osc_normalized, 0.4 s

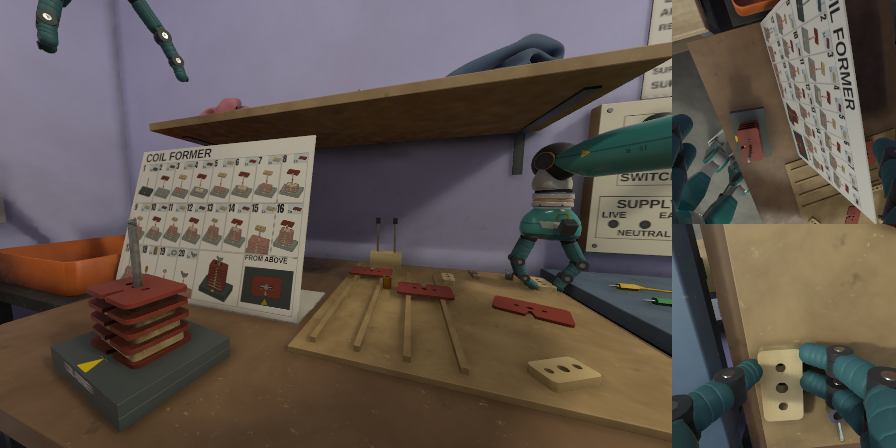R 594 -445 24, 0 2 -100, 43 90 2, 26, tips 0 -24 145, 12 19 146, -12 19 146. L 562 292 400, 14 -5 -99, 75 -64 14, 126, tips 0 75 145, 12 -74 147, -12 -74 147. Base. Head -3 6. Camera 183 -5 183, 99 -6 -10, -6 -100 0

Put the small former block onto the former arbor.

[-0.037, 0.098, 0.197, 0.001, 0.001, 0.110, 0.83, 0.000, 0.000, 0.000, 0.000, 0.000, 0.000, 0.000, 0.000, 0.000, 0.000, 0.000, 0.000, 0.000, 0.000, 0.000, -1.00, 0.000, 0.000, 0.000, 0.000, 0.000, 0.000, 0.000, 0.000, 0.000, 0.000, 0.000, 0.000, 0.000, 0.000]
